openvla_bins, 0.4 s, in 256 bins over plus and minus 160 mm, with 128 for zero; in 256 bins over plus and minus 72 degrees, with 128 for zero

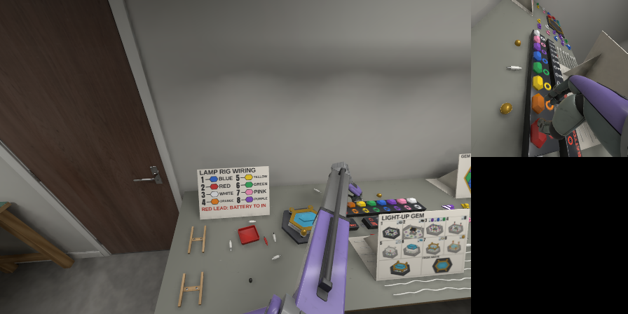R 683 247 950, 0 82 57, 91 24 -35, 38, tips 15 21 122, 24 74 123, 7 74 123, -8 31 78, -18 32 70. Base. Camera 1703, 0 -82 -57

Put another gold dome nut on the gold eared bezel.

132 124 145 128 104 112 103 128 128 128 128 128 128 128 128 128 128 128 128 128 128 128 128 128 128
